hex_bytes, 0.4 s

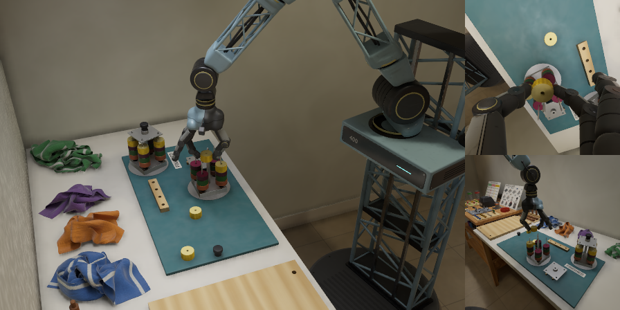R -86 905 1394, -2 100 0, -99 -2 14, 36, tips 0 -31 176, 30 96 176, 0 29 178, -30 95 176. Camera 1104, 0 55 84, 100 0 0

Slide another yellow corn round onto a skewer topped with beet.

7568CF8268037FF940DB8800800800800800800800800800800800800
